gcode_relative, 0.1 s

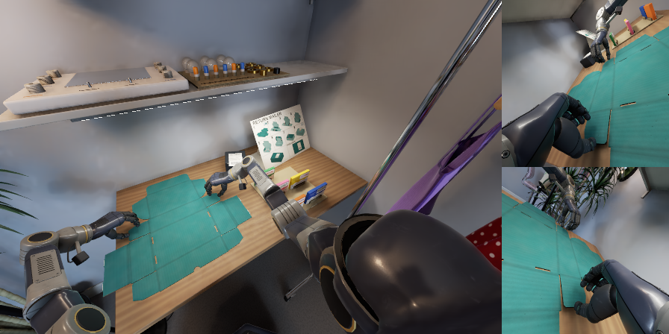R 661 -174 30, 16 30 -94, 43 84 34, 28, tips 15 24 125, 21 67 125, 4 67 125, -12 68 122, -28 70 109. L 658 179 29, 17 -29 -94, -45 83 -34, 32, tips 13 -20 125, 21 -67 125, 4 -68 126, -12 -68 122, -28 -70 109. Base. Camera 109 -44 651, 66 -40 -64, -52 -86 0

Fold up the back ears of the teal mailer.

T1 G91 G1 X-0.5 Y3.0 Z9.2 A0.0 B0.0 C0.0 S13.0
T2 G91 G1 X0.2 Y-3.3 Z9.5 A0.0 B0.0 C0.0 S18.8
